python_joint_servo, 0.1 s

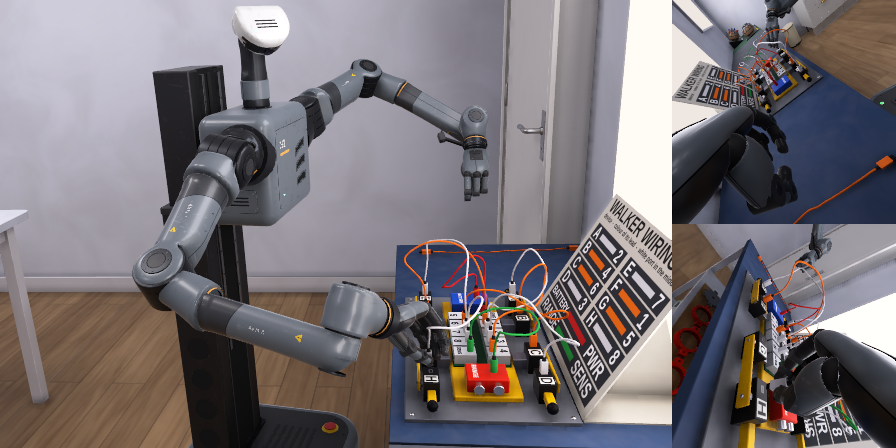R joints -11 59 7 85 -61 66 66, 490 -399 80, 50 16 -85, 17 95 28, 0, tips 17 40 122, 25 60 125, 6 52 124, -13 52 121. L joints 97 91 -122 91 -26 58 85, 515 312 161, -1 0 -100, -18 98 0, 7, tips 17 -30 107, 25 -63 109, 6 -44 75, -13 -41 66. Torso joints 557. Base. Camera 609 -1358 623, -26 92 -30, 97 26 -5
right.servo_j([-0.195, 1.029, 0.125, 1.487, -1.058, 1.147, 1.145])
right.gripper.move(0.000)
right.move_thumb(0.017, 0.040, 0.122)
right.move_index(0.025, 0.060, 0.125)
right.move_middle(0.006, 0.052, 0.124)
right.move_ring(-0.013, 0.052, 0.121)
left.servo_j([1.692, 1.590, -2.130, 1.586, -0.460, 1.004, 1.483])
left.gripper.move(0.007)
left.move_thumb(0.017, -0.030, 0.107)
left.move_index(0.025, -0.063, 0.109)
left.move_middle(0.006, -0.044, 0.075)
left.move_ring(-0.013, -0.041, 0.066)
torso.move(0.557)
base.move(0.000, 0.000, 0.000)

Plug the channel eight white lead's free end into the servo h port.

right.move_thumb(0.023, 0.063, 0.112)
right.move_index(0.023, 0.034, 0.112)
right.move_middle(0.006, 0.051, 0.124)
left.servo_j([1.567, 1.543, -2.124, 1.561, -0.406, 0.920, 1.374])
left.move_thumb(0.018, -0.030, 0.108)
left.move_ring(-0.014, -0.040, 0.066)
